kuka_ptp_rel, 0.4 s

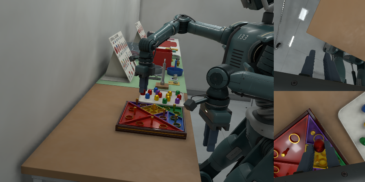R joints 100 27 -112 92 -81 73 -95, 482 -111 103, 0 -1 -100, -38 -92 1, 24. L joints 105 108 -109 138 -96 90 -136, 244 395 122, 0 0 -100, 24 -97 0, 20. Torso joints 381. Base. Camera 401 1148 517, 8 -94 -32, -99 -11 8

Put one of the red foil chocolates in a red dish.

R: PTP_REL {A1 -2.53, A2 -16.44, A3 1.72, A4 -15.65, A5 3.25, A6 1.17, A7 0.82}
R: GRIP(21.6)
L: PTP_REL {A1 0.06, A2 0.01, A3 0.10, A4 0.03, A5 0.10, A6 0.12, A7 0.02}
